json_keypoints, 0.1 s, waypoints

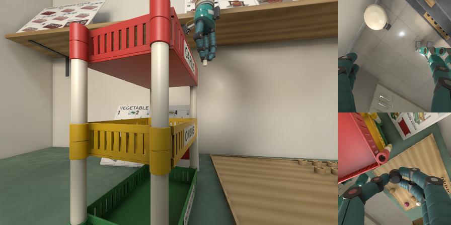R 499 -328 1267, -1 -1 -100, 38 -92 1, 13, tips 0 -16 144, 12 14 146, -12 12 146. L 234 522 1116, 0 0 -100, 0 -100 0, 126, tips 0 75 145, 12 -74 147, -12 -74 147. Base. Head -27 0. Camera 188 -41 1088, 89 -45 0, -45 -89 0
{"right": {"points": [500.0, -326.9, 1387.4, 492.7, -312.9, 1267.4, 505.3, -343.0, 1267.5], "thumb": [0.0, -16.2, 144.4], "index": [11.5, 14.4, 146.3], "middle": [-11.5, 12.4, 145.7]}, "left": {"points": [234.6, 521.5, 1235.7, 234.3, 448.6, 1115.6, 234.5, 594.7, 1115.8], "thumb": [0.0, 75.1, 145.4], "index": [11.5, -74.0, 146.6], "middle": [-11.5, -74.0, 146.6]}, "base": [0.0, 0.0, 0.000], "head": [-0.472, 0.000]}

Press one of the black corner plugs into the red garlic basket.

{"right": {"points": [510.7, -309.3, 1398.3, 506.4, -301.0, 1278.3, 513.0, -319.9, 1278.4], "thumb": [0.0, 7.9, 132.1], "index": [11.5, -7.0, 136.8], "middle": [-11.5, -5.9, 137.3]}, "left": {"points": [234.1, 521.7, 1236.1, 234.0, 448.6, 1116.1, 234.2, 594.7, 1116.1]}, "base": [0.3, 0.2, 0.000]}
